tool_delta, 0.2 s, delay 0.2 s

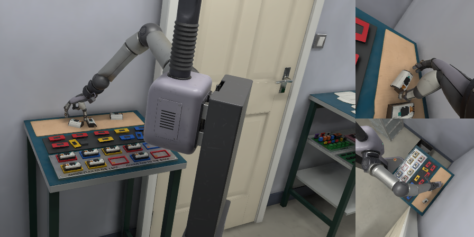R -335 736 1503, 0 100 0, -98 0 20, 66, tips 13 0 105, 20 79 106, 5 79 105, -8 34 55. Base. Camera 1626, 6 41 91, 99 -13 0

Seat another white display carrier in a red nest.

R500499519500500499486t500508500i500494500m500492500r500500500 B500500500
